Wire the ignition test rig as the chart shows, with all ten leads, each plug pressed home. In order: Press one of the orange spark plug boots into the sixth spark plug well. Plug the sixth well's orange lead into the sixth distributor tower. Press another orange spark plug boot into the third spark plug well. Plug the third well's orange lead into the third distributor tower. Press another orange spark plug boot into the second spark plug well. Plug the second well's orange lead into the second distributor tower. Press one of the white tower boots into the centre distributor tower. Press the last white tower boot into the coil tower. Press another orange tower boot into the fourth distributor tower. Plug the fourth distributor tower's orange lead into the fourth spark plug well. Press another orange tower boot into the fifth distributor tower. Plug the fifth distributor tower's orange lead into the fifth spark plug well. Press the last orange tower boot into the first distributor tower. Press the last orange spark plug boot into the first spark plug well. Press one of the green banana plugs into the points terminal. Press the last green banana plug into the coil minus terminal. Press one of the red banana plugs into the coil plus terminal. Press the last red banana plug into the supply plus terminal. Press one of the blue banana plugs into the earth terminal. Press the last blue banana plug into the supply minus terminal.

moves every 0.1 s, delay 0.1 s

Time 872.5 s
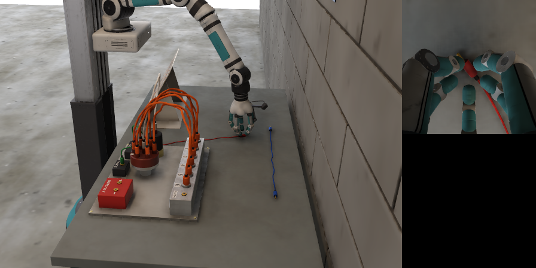C525 R543704691509600504407510464030t500477646i522493647m514518646r487518647l478493647e479565720

R499506500
R499504500
R499502500
Ri498501500m499499500r501498500l502501500
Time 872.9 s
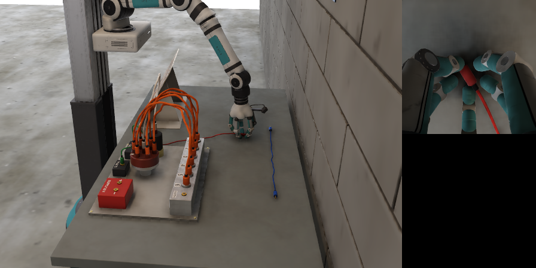C525 R543706691509600504407510464030t500477646i522493647m514518646r487518647l478493647e479566720

R499502500t500499500i495502500m497497500r503496500l505502500
R500502501500500499500l505502500
R499501501502500495500i495502499m497496500r503496500l506502499
R498501500504500490500i494502500m498497501r500500501l506502500
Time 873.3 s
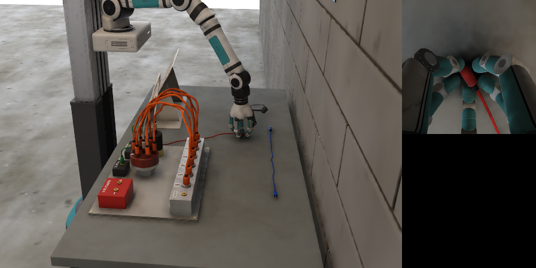C525 R543706691510599504407510464025t500477646i518494647m511516646r489515646l482494647e479566720

R496501499505500487500m498497501
R494501499505500486500i495501500m501501500r499502500l505501500
R494502499506500486500i494502499l506502499
R494502499506500486500t500503499i496501498m498498499r502498499l505502498
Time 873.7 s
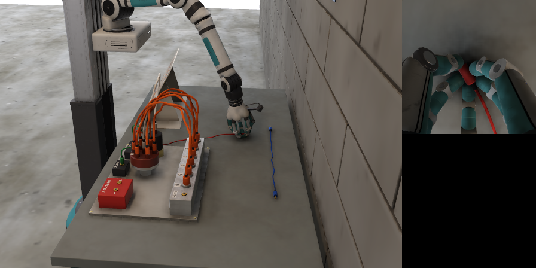C525 R543706691526596510410528465023t500475647i513496647m510513646r490513646l487496647e476563716

R494501499505500487500t500511495i485505490m491489493r508489494l515505490
R495500499505500486500t500517491i475508481m485481485r514482486l525508481
R495500498506500485500t500519489i471509477m483478481r516479482l529509476
R496498498504500488500t500513492i472510477r516480482l529510476
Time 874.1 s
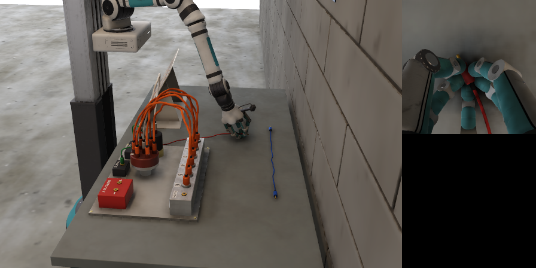C525 R542706691544588517418547468014t500481644i512496647m509510644r491510644l488496647e472563711

R497498499502500494500r516481483
Ri473510479m484481483l527511478
hold
Rl528511477
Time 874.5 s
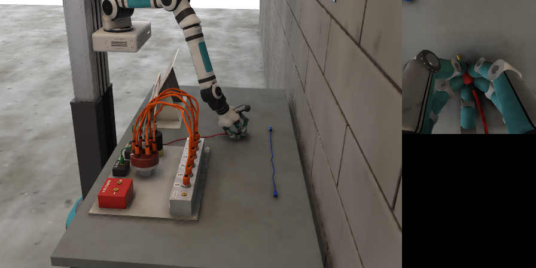C525 R541706690553582521423557470013t500482644i511496646m508509644r492509644l489496647e470565707

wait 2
R500495500
R500490500
R499484501
R499480501t500513493i473510478m483481482r516482483
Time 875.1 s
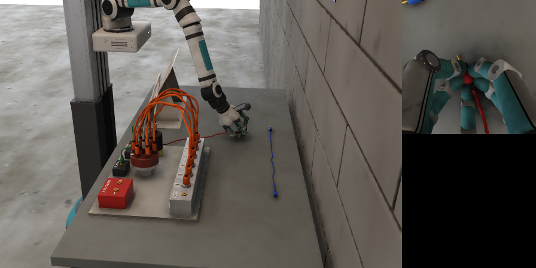C525 R541703690553582521423557470013t500482644i511496646m508509644r492509644l489496646e469561708

R499476501
R499474501
R499483501
R499493500
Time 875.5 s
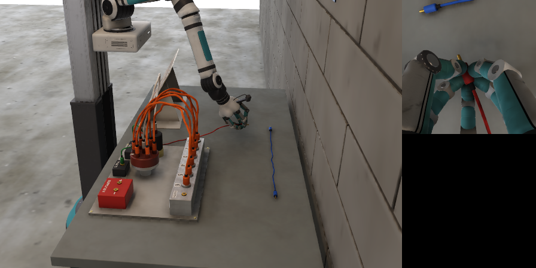C525 R541694690554582520424557470012t500482644i511496646m508509644r492509644l489496647e468555709

hold
R500499500
hold
hold
R497482501498498499500
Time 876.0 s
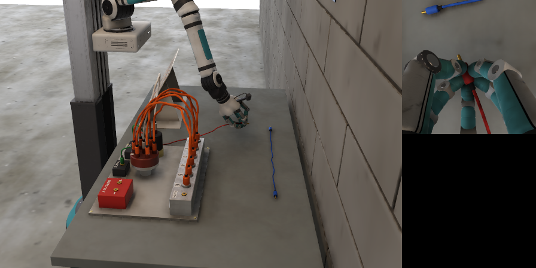C525 R541694690553582521423557470012t500482644i511496646m508509644r492509644l489496647e468554709

R496464501496495498500
R494452500492491497500
R491450500490487496500
R490449500489486495500t500512493i473511478m482481482r517482483l528512477
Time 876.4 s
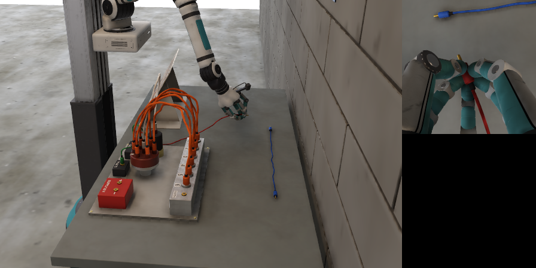C525 R540681690554582519427557461012t500482644i511496646m508509644r492509644l489496647e464543712

R490449501489486495500
R489448501489485495500
R489448500489485496500
R487449500489486496500
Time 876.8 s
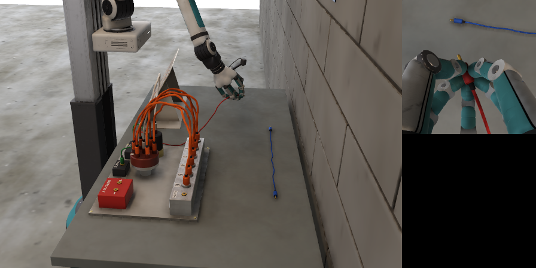C525 R535656690557581517445553435012t500482644i511496646m508509644r492509644l489496647e452522720

R485451500489486495500
R480453500488485495500
R475455500488485496500
R468459499489486496500
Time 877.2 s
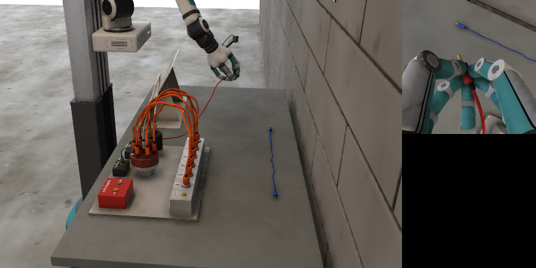C525 R529638690559579515462544419012t500482644i511496646m508509644r492509644l489496647e442512726

R463463499489486495500t500511494m481481481
R458469499489485495500
R455475499489485496500
R452481499489486496500r518482482
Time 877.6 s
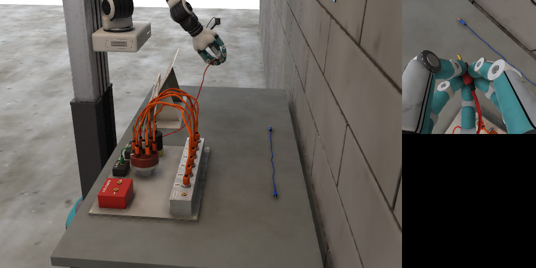C525 R514622690561578514483531406012t500482644i511496646m508509644r492509644l489496647e427502734

R450485499489486495500
R449489498489485495500
R448492498489485496500
R448496498489486496500m481481480l528512476
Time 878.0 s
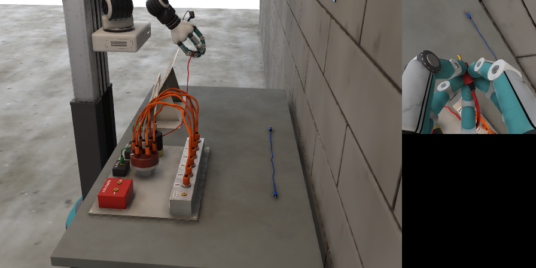C525 R490614689564575515509512401012t500482644i511496646m508509644r492509644l489496647e412496743

R448499498489486496500
R448500498489486496500
R448501498489485496500
R448503498488485496500
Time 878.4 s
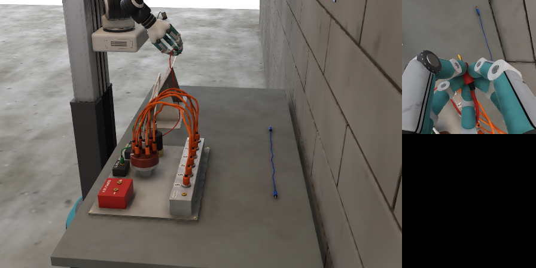C525 R471614688566574515527496404012t500482644i511496646m508509644r492509644l489496646e407495746

R448505498488486496500
R448506498489486496500i473511477m481480480
R448508498489485496500
R449512497489485496500t500510495
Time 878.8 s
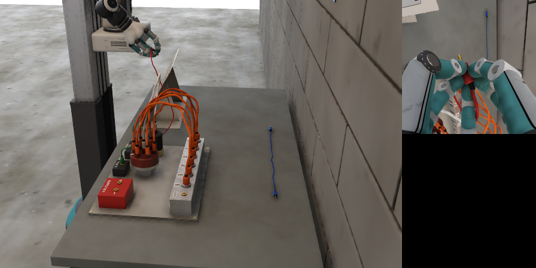C525 R446615688568571517548475416012t500482644i511496646m508509644r492509644l489496646e402495744

R451515497489486496500i473511478r518482481l528513476
R453521498489486496500
R457528499489485496500
R465536498488485496500r518482482
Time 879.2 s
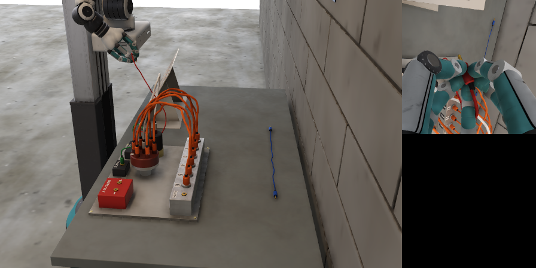C525 R425623687569570520562458433012t500482644i511496646m508509644r492509643l489496646e394499732

R472542498488486496500
R474541498489487496500
R475534499491489497500
R484520500495493499500
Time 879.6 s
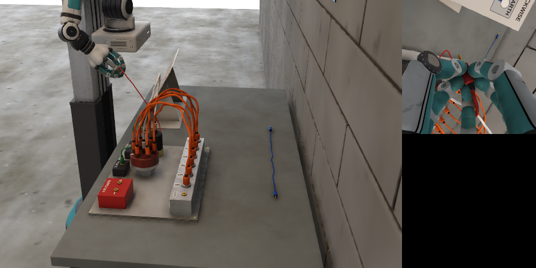C525 R412639686570568523569444455012t500482644i511496646m508509644r492509643l489496646e384508716

hold
R501500502499500501500
Rm480480479
hold
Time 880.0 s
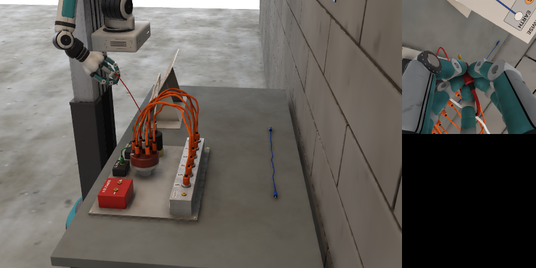C525 R409643686569568523571442460012t500482644i511496646m508509644r492509643l489496646e383510715

Rt500509495i473512478
hold
R502500500
hold
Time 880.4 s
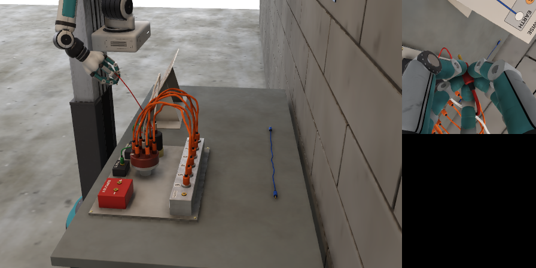C525 R409643686569568523571442460012t500482644i511496646m508509644r492509643l489496647e383509715

hold
hold
R501500501
hold
Rr519482482 B500497500
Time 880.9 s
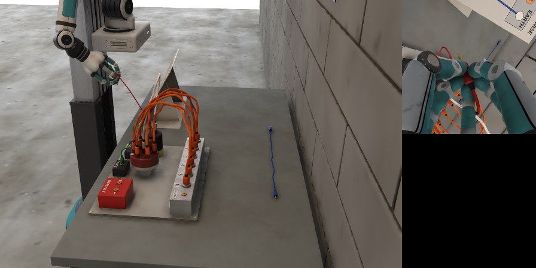C525 R409643686569568523571442460012t500482644i511496646m508509644r492509643l489496647e383509715

B500490500
B500481500
Rr519482481 B500472500
B500463500
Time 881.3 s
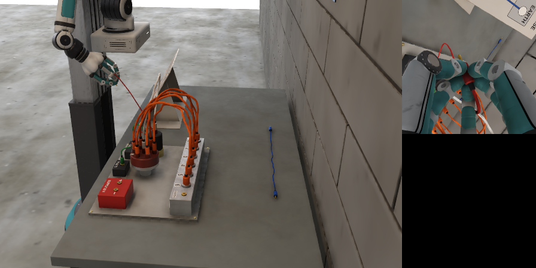C525 R409643680569569523571442460012t500482644i511496646m508509644r492509644l489496647e383509707

Rm480481479 B500455500
B500449500
B500445500
Rm481481480 B500442500
